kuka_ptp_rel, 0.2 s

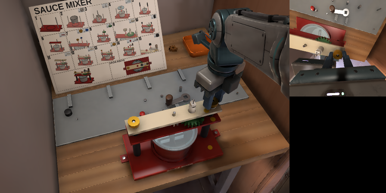R joints 11 -4 -9 122 -1 62 -31, 378 -123 1063, 0 0 -100, 19 -98 0, 29. Torso joints 488. Camera 60 196 1599, 59 -24 -77, -42 -91 -4

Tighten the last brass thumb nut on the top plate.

PTP_REL {A1 0.79, A2 -0.01, A3 0.80, A4 0.03, A5 0.01, A6 0.00, A7 22.73}
GRIP(0.0)
